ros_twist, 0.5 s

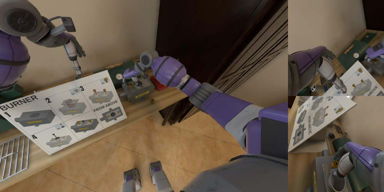R 528 -43 105, 0 -1 -100, 44 90 -1, 34, tips 15 22 124, 24 72 125, 6 71 125, -10 40 66. L 493 141 333, 0 0 -100, -100 0 0, 96, tips 15 12 123, 21 -106 124, 4 -106 125, -13 -107 122. Base. Head -14 56. Camera 116 -18 580, 54 -14 -83, -25 -97 0

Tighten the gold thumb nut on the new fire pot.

right_twist: {linear: {x: 0.000, y: 0.001, z: 0.001}, angular: {x: 0.00, y: -0.01, z: 0.16}}
right_gripper: {position: 0.033}
right_thumb: {thumb_x: 0.001, thumb_y: 0.004, thumb_z: 0.000}
right_index: {index_x: -0.001, index_y: -0.002, index_z: -0.001}
right_middle: {middle_x: 0.000, middle_y: -0.005, middle_z: 0.000}
right_ring: {ring_x: 0.000, ring_y: 0.000, ring_z: 0.000}
left_twist: {linear: {x: 0.000, y: 0.000, z: 0.000}, angular: {x: 0.00, y: 0.00, z: 0.00}}
left_gripper: {position: 0.096}
left_thumb: {thumb_x: 0.000, thumb_y: 0.000, thumb_z: 0.000}
left_index: {index_x: 0.000, index_y: 0.000, index_z: 0.000}
left_middle: {middle_x: 0.000, middle_y: 0.000, middle_z: 0.000}
left_ring: {ring_x: 0.000, ring_y: 0.000, ring_z: 0.000}
cmd_vel: {linear: {x: 0.000, y: 0.000}, angular: {z: 0.000}}
head: {pan: 0.00, tilt: 0.00}
